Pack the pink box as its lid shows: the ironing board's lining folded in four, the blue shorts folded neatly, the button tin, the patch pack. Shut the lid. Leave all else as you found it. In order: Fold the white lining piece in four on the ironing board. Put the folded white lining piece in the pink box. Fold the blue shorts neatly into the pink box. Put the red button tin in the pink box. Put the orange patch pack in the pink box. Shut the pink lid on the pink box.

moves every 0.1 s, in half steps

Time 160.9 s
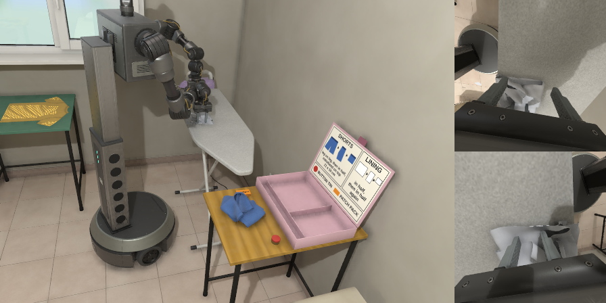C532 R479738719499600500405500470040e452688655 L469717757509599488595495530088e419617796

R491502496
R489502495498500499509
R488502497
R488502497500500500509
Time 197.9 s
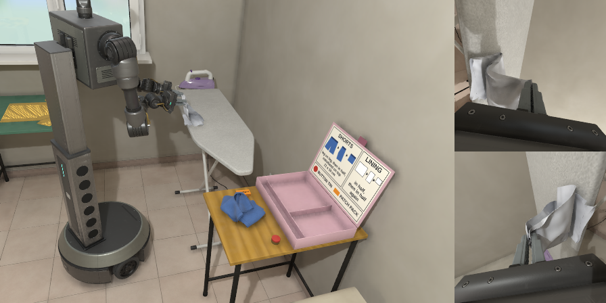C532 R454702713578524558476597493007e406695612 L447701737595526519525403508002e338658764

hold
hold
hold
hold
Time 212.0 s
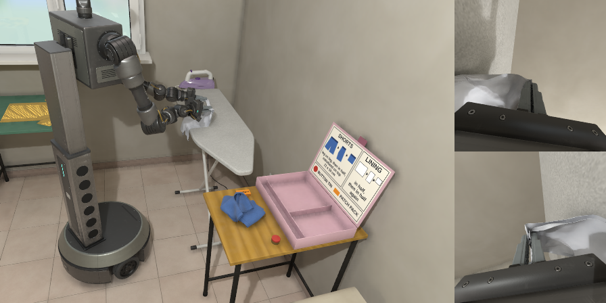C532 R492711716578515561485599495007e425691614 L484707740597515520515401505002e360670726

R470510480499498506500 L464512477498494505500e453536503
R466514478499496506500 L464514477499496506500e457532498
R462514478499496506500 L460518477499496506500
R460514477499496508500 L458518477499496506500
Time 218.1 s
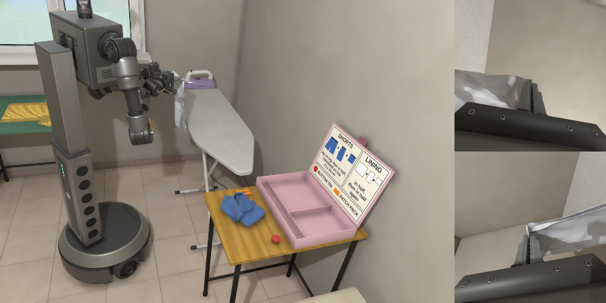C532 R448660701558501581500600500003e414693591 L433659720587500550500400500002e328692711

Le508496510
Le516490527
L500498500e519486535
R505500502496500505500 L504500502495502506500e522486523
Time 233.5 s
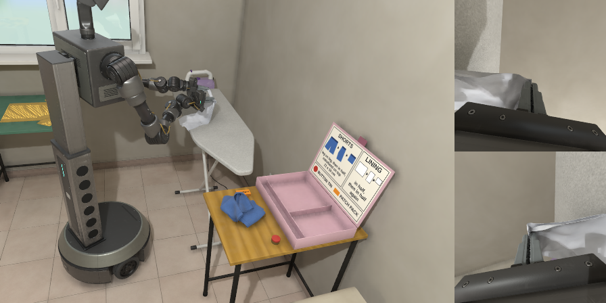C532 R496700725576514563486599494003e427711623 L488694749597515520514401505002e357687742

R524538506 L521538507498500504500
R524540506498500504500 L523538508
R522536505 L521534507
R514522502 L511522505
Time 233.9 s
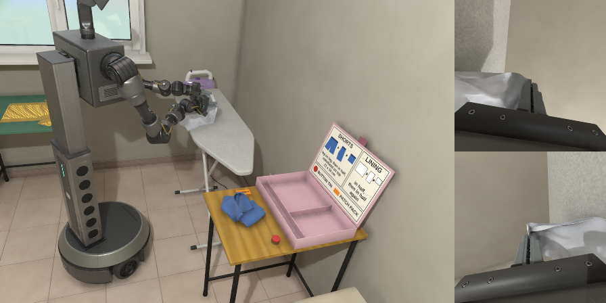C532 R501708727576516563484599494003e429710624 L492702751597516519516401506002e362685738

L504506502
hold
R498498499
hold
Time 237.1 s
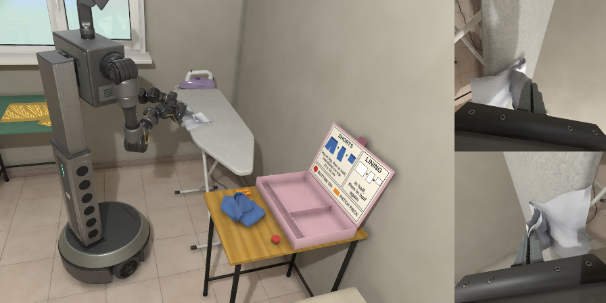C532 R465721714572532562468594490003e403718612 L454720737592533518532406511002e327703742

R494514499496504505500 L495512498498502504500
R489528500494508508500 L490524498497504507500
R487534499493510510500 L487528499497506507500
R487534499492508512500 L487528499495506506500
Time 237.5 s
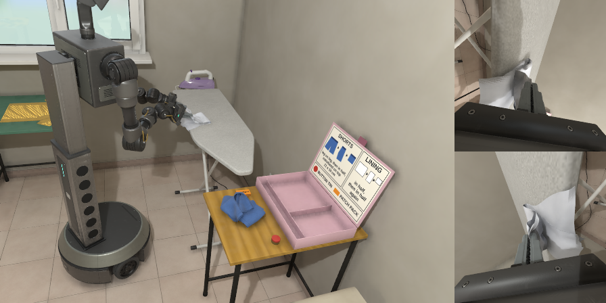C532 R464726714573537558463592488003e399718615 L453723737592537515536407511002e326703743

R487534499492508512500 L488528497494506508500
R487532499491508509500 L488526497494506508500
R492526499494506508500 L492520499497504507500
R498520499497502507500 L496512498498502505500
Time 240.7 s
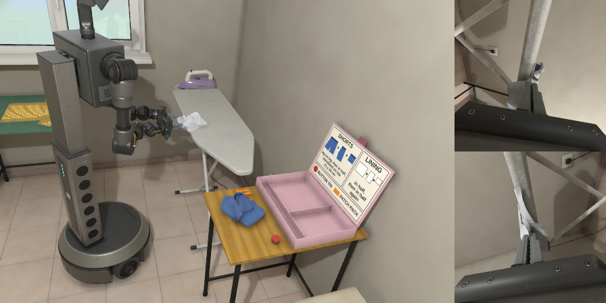C532 R450739706580510559490599496003e389718605 L441737729598510518510401503002e315711730

L496504498502498496500
hold
hold
hold
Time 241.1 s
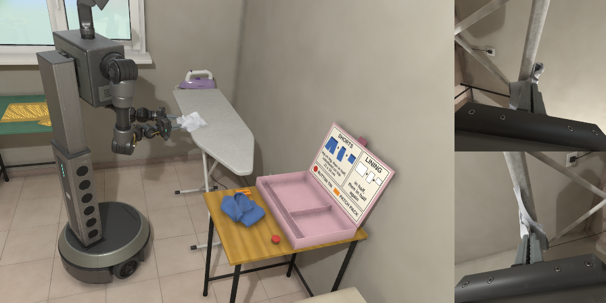C532 R449739706580508559492600497003e388718605 L441737729598509519509400503002e315712729

hold
R500500500500500500509
R500502500500500500521
R499504497
R497504497500500500514
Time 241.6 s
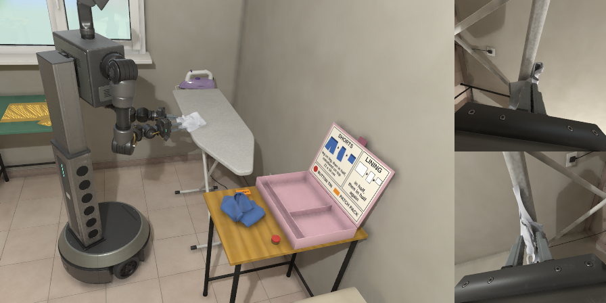C532 R449740706580508559492600497024e388718605 L441737729598509519509400503002e315712729

R487504490
R477506483502500496512
R472506480
R473508481502500496510
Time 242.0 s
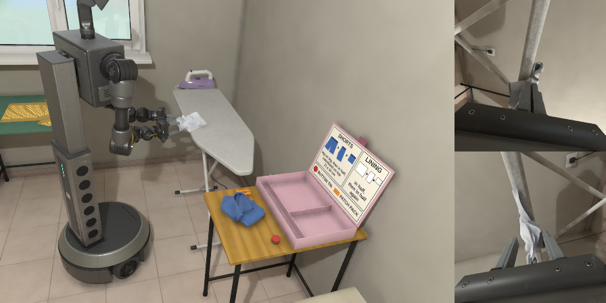C532 R445741703580507559494600497049e386718603 L441737729598509519508400503002e315712729

R485508489502500495500
R495510496503500493509
R500512500503500493500 L500500500
R500512500501500494500
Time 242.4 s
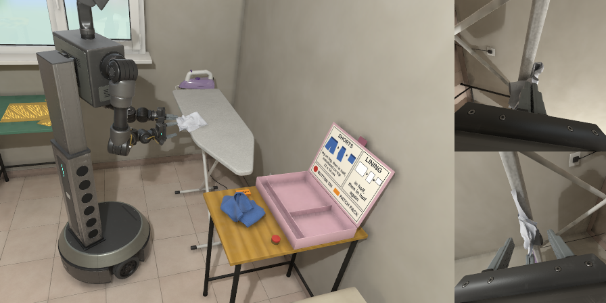C532 R443743702580502559498600500068e384718603 L441737729598509519509400503002e315712729

hold
R500502500
hold
hold
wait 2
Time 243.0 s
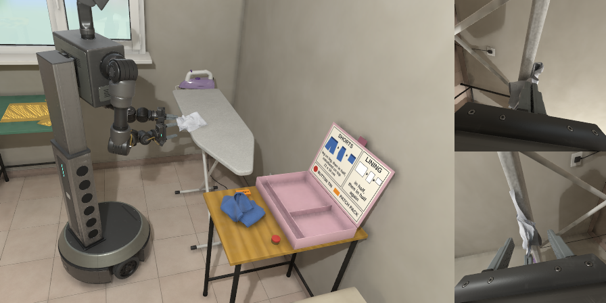C532 R443744702581501559500600499068e384718604 L441737729598509519509400503002e315712729

R513498510500502500500
R526498521500506500500
R531498527500506500500
R531500527500506500500
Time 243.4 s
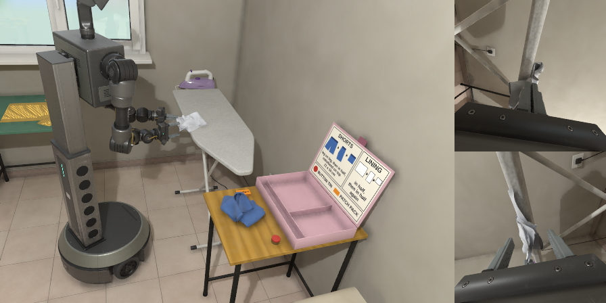C532 R447744705582500557500600499068e386718609 L441737729598509519509400503002e315712729

R531498527500506500500
R529498524500506500500
R518498515
R506500505500502500500
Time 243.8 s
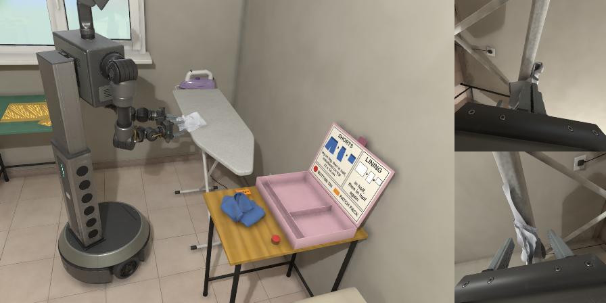C532 R453743710584500554500600500068e388717616 L441737729598509519509400503002e315712729

hold
R498498499500500500490
hold
hold
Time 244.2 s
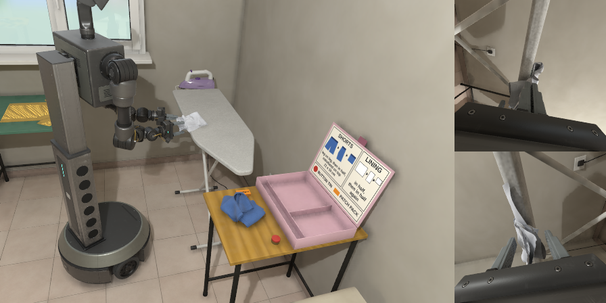C532 R453743710585500553500600500058e387717617 L441737729598509519509400503002e315712729

hold
R500500500500500500490
hold
R500500500500500500490
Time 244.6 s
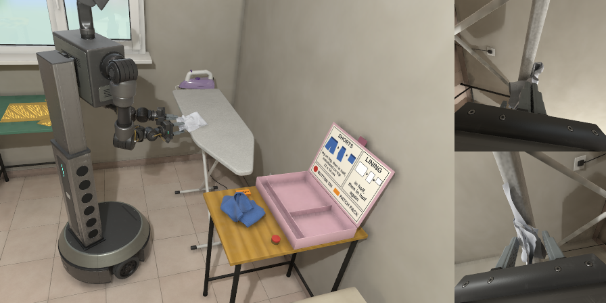C532 R453743710584500553500600499048e387717617 L441737729598509519509400503002e315712729

hold
R500500500500500500490
hold
hold
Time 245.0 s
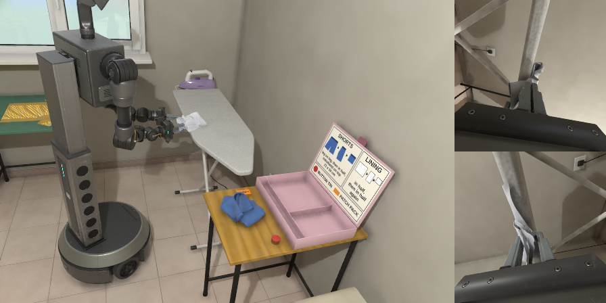C532 R453743710584500553500600499028e387717617 L441737729598509519509400503002e315712729

hold
R498500499500500500490
hold
hold
hold
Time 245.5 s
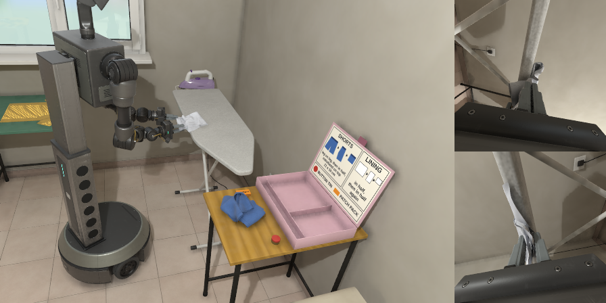C532 R453743710584500553500600499018e387717617 L441737729598509519509400503002e315712729

R500500500500500500491
hold
R499500497
hold
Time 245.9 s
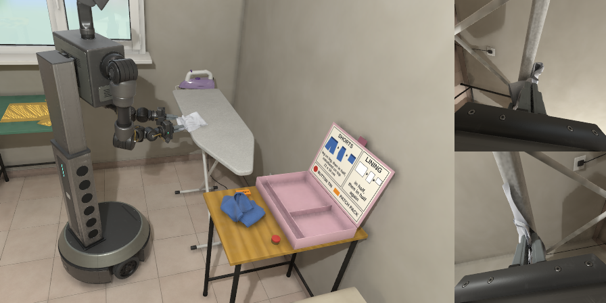C532 R453743710584500553500600499008e387717616 L441737729598509519509400503002e315712729

hold
R500498500500500500495
hold
hold
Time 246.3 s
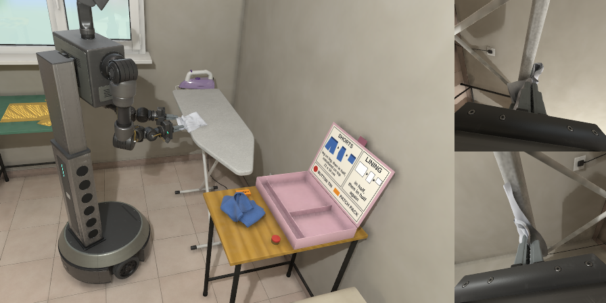C532 R452743710584500553500600499003e387717616 L441737729598509519509400503002e315712729

hold
hold
hold
R500490496499500502500 L499496497
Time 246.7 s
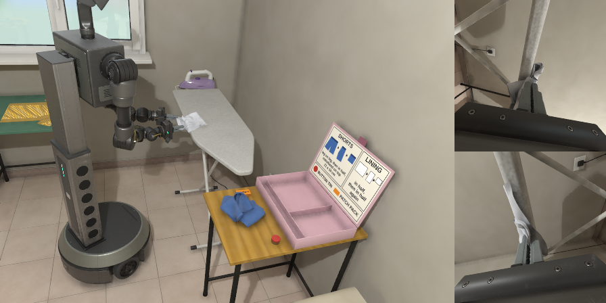C532 R452743710584500553500600499003e387717616 L441737729598509519509400503002e315712729

R499480493500500504500 L498492495
R500474491500500504500e509504480 L497490492e499498508
R500474489498500504500 L497492492
R504484486498498504500 L500494491
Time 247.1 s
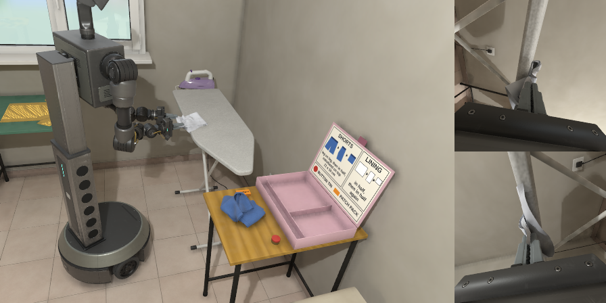C532 R452738708584504554497600498003e388718612 L441735728598509519508400503002e314712730

R506494483498498504500 L500498489501498498500
R505496480499496502500 L501498487501496498500
R505496478501496503500 L501498487500496500500
R507498479500496504500 L501496487500496500500
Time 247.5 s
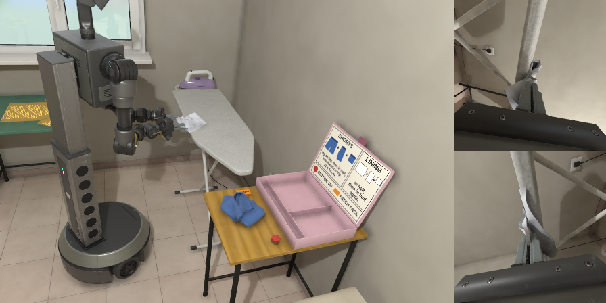C532 R453737704583506556494600498003e390718606 L441735725598508520508400503002e315712728

R507498479498498504500 L501498492500496500500
R508498477498498504500 L501500494500494500500
R507498479 L500500496
R506500483499500502500 L499498497
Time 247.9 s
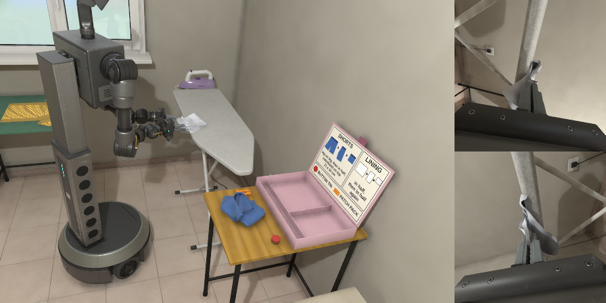C532 R454736700581508558492600497003e392718600 L441735722597509522508400503002e316713725

hold
hold
hold
R501500498 L504500502
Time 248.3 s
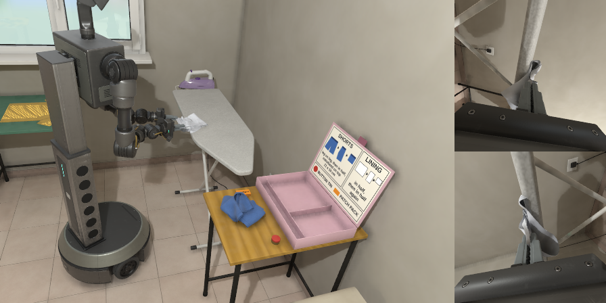C532 R454737700581509558492600497003e392718600 L441735722597509522508400503002e316713724

R499502497500502500514 L511500496
R497502497500500500510 L514498498
R496502498500500500524 L515498505
R498502499 L515498507
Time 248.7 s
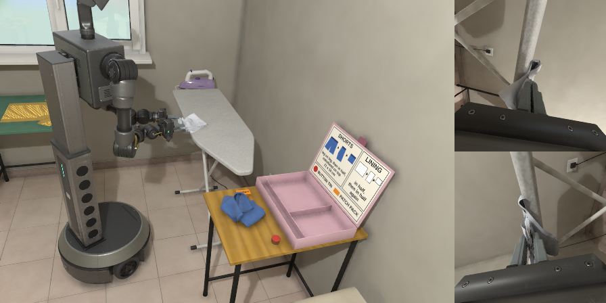C532 R454737700581509558492600497014e392718600 L444734722597508523508400503002e318713723

R496504498500500500521 L515498507
R487504490501500498500
R475506482502500496508 L504498502
R469506477
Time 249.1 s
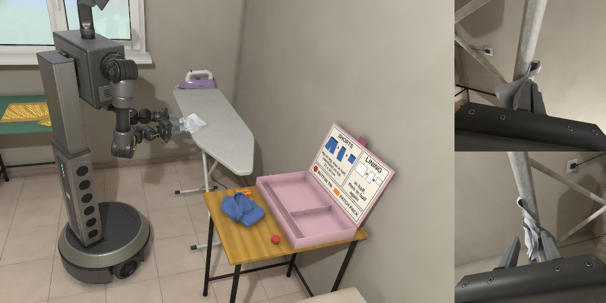C532 R451738697581507558493600498042e390718598 L446734722597508523508400503002e320713723

R466506478501500498507 L502500501
R468506479502500496500 L502500501
R472506480
R484504486
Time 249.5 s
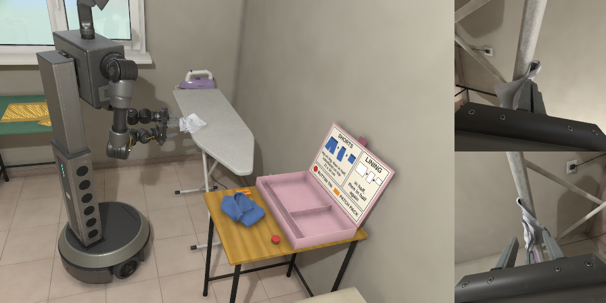C532 R444739693581505558495600498049e386717594 L446734723597508523508400503002e321713723

hold
hold
hold
hold
R500494509499500502490
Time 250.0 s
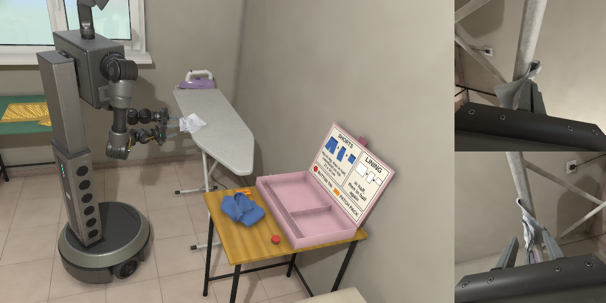C532 R444739693581505558495600498049e385717593 L446734723597508523508400503002e321713723

R501488516498500504481
R502486521498500504500
R502488519498500504500
R508492517
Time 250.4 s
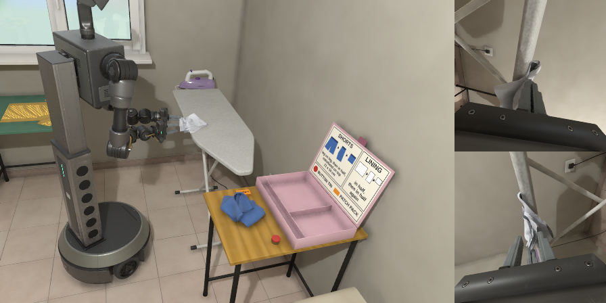C532 R444737696581508558492600497030e385718596 L446734723597508523508400503002e321713723

R516496514
R518500513
R518500513
R518500513
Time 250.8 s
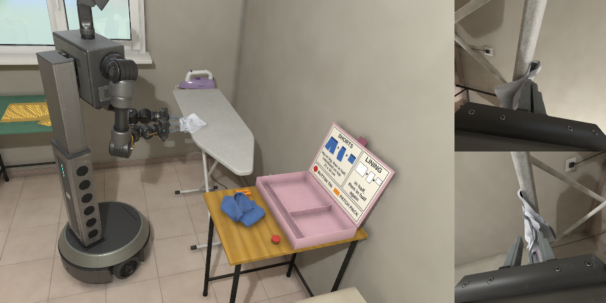C532 R448737699581508558492600497030e387718599 L446734722597509523508400503002e321713723

R518500513
R518500513
R517500512
R511500509
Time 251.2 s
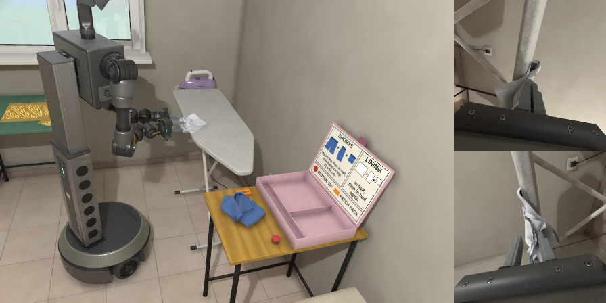C532 R452737702581508558492600497030e390718602 L446734722597508523508400503002e321713723

hold
hold
hold
hold
R501502498500500500490
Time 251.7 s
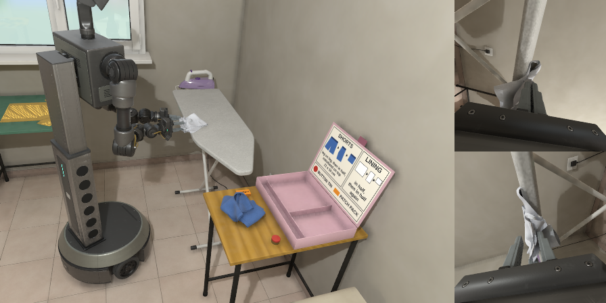C532 R452737702581508558492600497030e390718602 L446734722597508523508400503002e321713723

R500502500500500500480
R500504500
R500504500500500500470
hold
